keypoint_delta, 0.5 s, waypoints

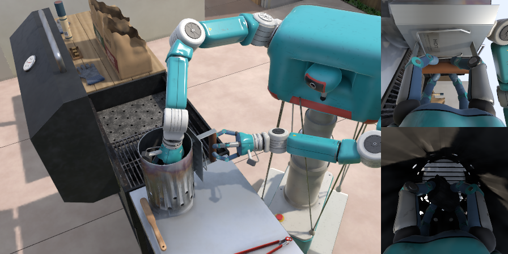R -115 892 760, -18 98 -11, 24 15 96, 46, tips 0 -31 123, 24 0 123, 0 28 123, -26 0 123. L 43 858 846, -100 0 -8, 6 -71 -71, 33, tips 0 24 122, 25 0 123, 0 -22 122, -22 0 122. Camera 1016, -3 67 74, 100 5 0

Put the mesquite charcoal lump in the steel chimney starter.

R500502500498498490503501509t500493500i509500501m500507500r492500500 L500500500500511510502490489t500487494i475492487m501521489r520493490
